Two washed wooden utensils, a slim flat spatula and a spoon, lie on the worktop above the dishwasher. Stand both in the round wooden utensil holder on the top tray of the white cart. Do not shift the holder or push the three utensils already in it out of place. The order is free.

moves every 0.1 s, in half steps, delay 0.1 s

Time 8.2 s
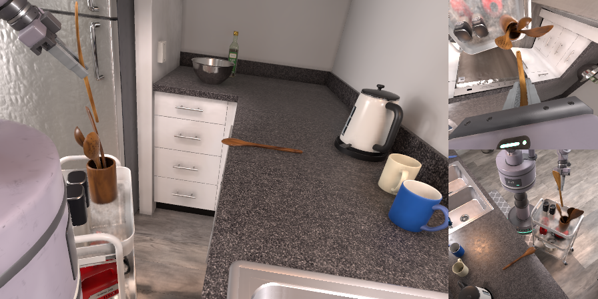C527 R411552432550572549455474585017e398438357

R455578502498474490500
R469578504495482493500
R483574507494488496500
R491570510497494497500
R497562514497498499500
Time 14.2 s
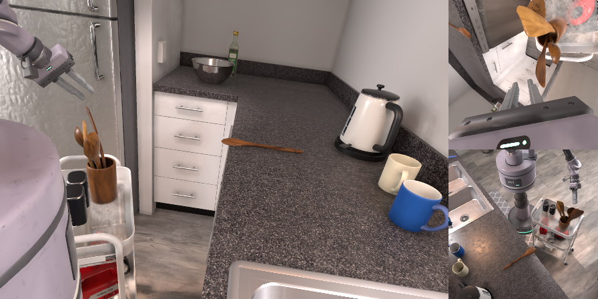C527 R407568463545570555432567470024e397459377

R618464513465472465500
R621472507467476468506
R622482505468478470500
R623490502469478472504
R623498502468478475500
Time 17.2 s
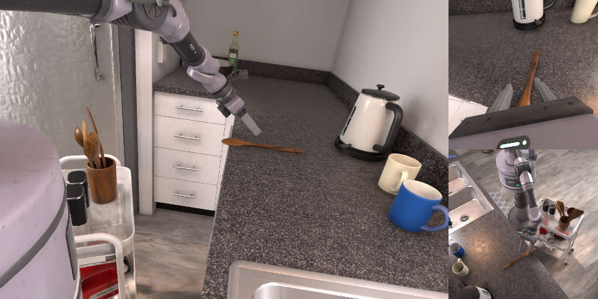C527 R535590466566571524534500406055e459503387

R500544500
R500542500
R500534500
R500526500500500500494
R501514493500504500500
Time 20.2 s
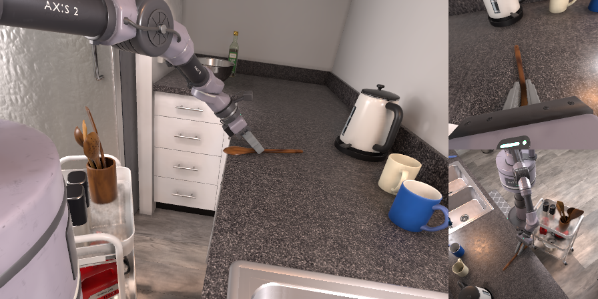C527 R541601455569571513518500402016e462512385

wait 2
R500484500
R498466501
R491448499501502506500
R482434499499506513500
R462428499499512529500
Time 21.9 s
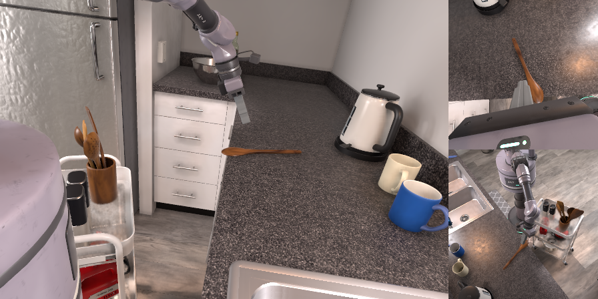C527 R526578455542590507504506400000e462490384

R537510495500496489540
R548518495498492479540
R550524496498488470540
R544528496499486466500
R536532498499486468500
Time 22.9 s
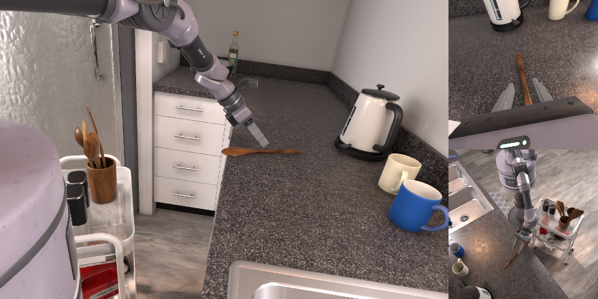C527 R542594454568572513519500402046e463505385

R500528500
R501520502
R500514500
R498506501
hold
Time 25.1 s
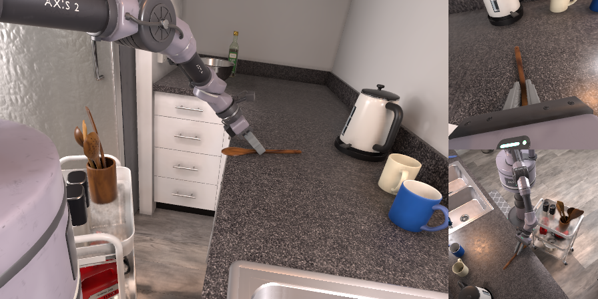C527 R541601454568572514519500402016e463510385

R500468500
R494446501501502506500
R482432499499506513500
R462428497499510529500
R438430498499514544500
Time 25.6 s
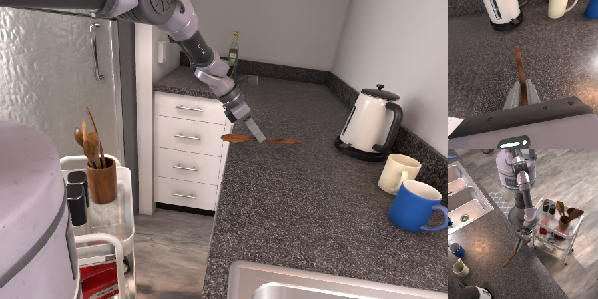C527 R537587454561578512516502401016e462495384

R419436499500516552500
R406444503501518554500
R395450503501516554500
R385454505502516556500
R376458505502516556500
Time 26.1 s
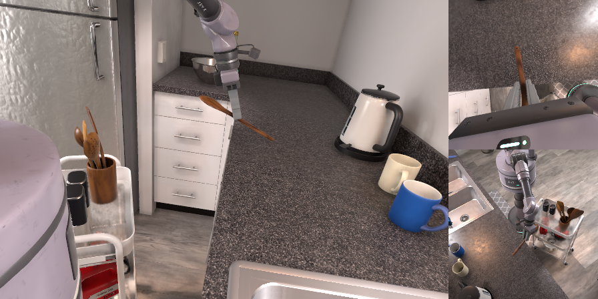C527 R512572454521598507498507400016e461483382

R371464503499516555500
R366470502501516554500
R364478503501516554500
R364482503501514554500
R364488503501516554500
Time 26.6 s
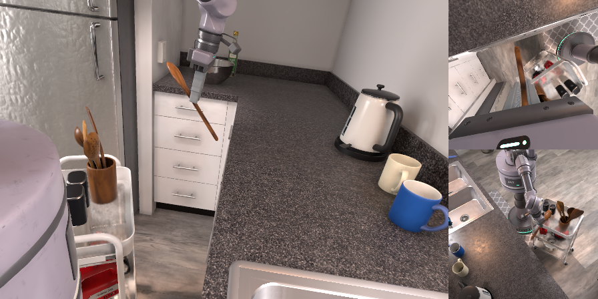C527 R477565455475597508481503402016e459477382

R367496504502516556500
R371504503502516556500
R380514503501516554500
R386522503503516553500
R392538500502516551500
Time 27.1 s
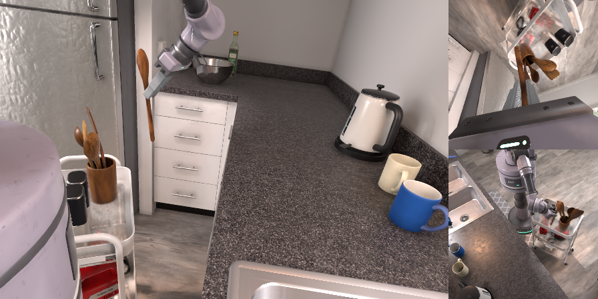C527 R443567456435575515467491406016e457477383

R403552498502514545500
R427562496501510528500
R451562497501506513500
R470552495
R483540496
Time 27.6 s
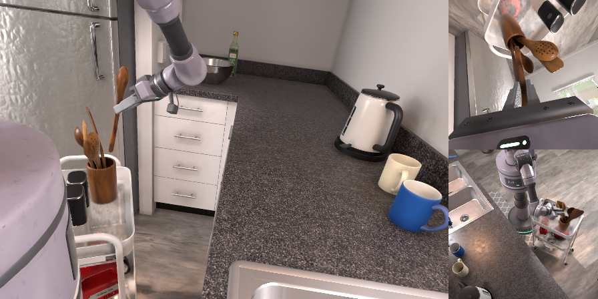C527 R425582455422558521463484408016e456488387

R495522498
hold
hold
hold
R497512499
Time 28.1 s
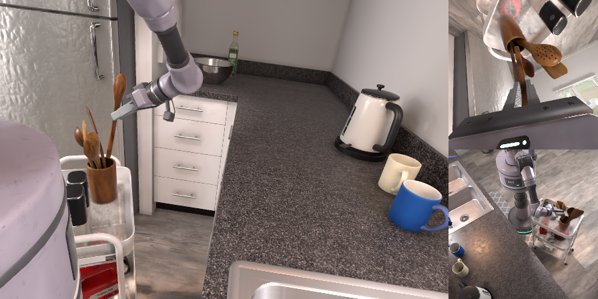C527 R425585455422559521463484409016e455490387

R495528498
R492542497
R490554496
R489558494
R489558494
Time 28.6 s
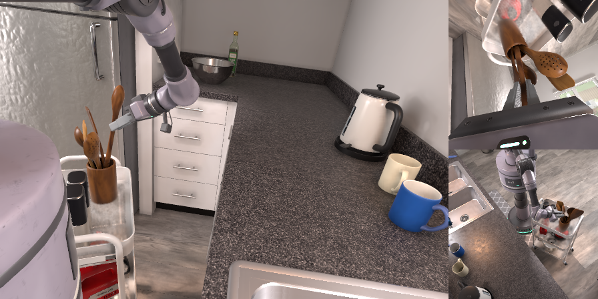C527 R422597453422558521463484408016e455499388

R489558494
R490558496
R489558494
R489558494
R490558496
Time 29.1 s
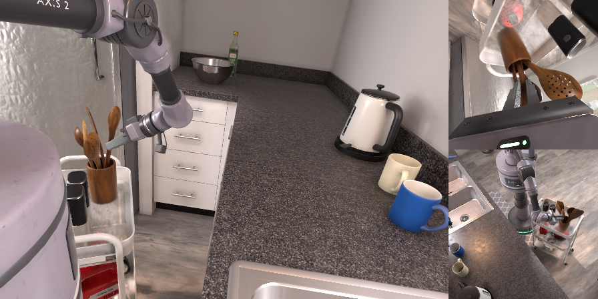C527 R419613452422558521464483408016e454513389

R490554496
R494542496
R497528497
R497516499
R497510499
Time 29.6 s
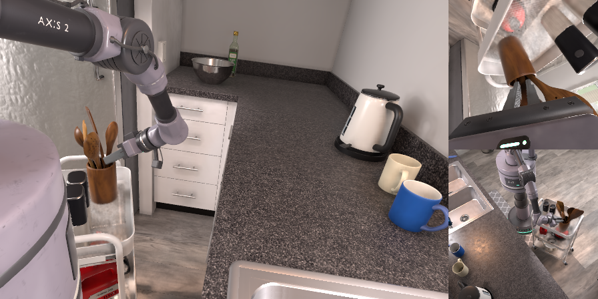C527 R417623451422559521463484408016e452522388

hold
R500502500
hold
hold
R500498500501500502510
R500498500501500502508
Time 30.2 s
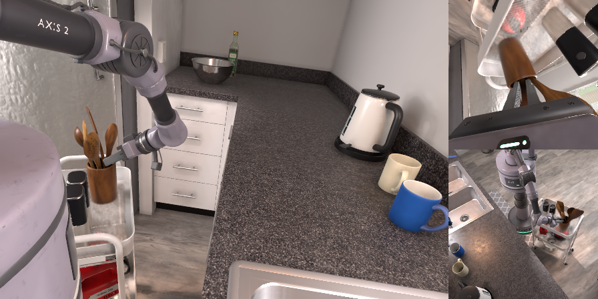C527 R417623451422559521463484409016e452523388

R500500500500500500500
hold
R502500499
R508492499
R517482495
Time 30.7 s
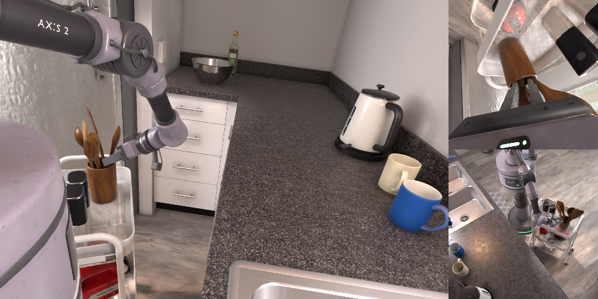C527 R418623451422558521463484408024e453522388

R529470492
R537460489
R545444488
R551430487500498500519
R548420486
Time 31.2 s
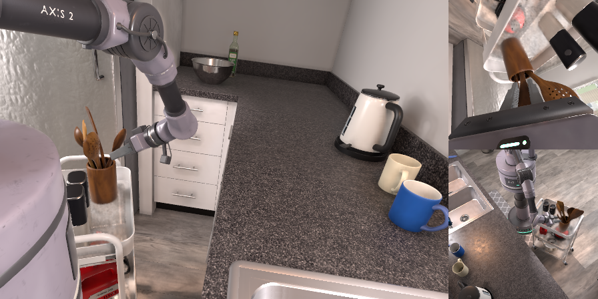C527 R427612448422558522463484409024e460509386

R542420486498498501537
R531428491
R522438495500498500526
R514454496
R507468497
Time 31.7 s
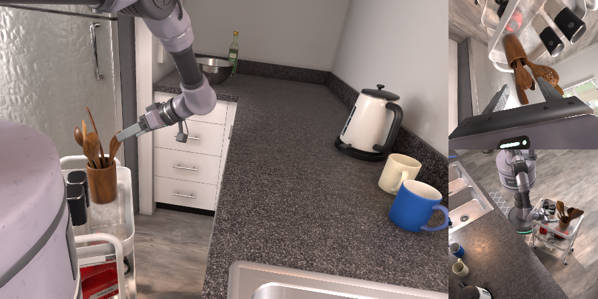C527 R436593446422559522463485408079e463493384

R502484499
hold
hold
hold
hold
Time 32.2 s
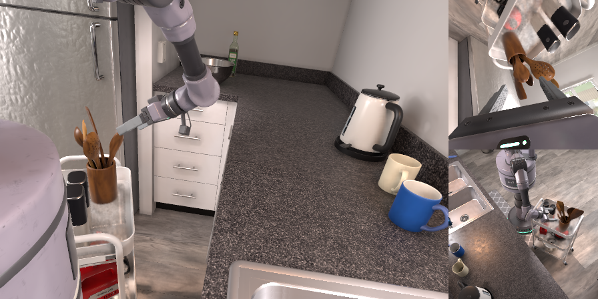C527 R437590446422559521463484408079e464492383

hold
hold
hold
hold
hold
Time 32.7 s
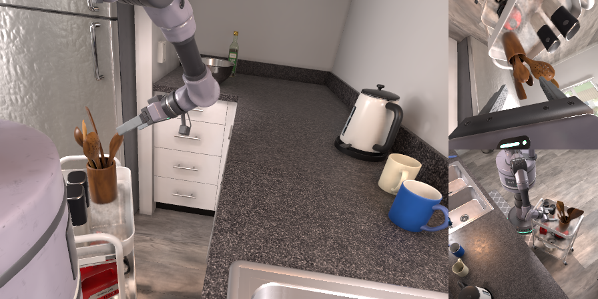C527 R437590446422558521463484408079e464492383

hold
hold
hold
hold
hold
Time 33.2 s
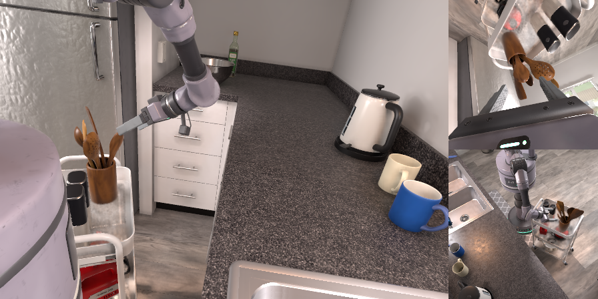C527 R437590446422558521463484408079e464492383

done
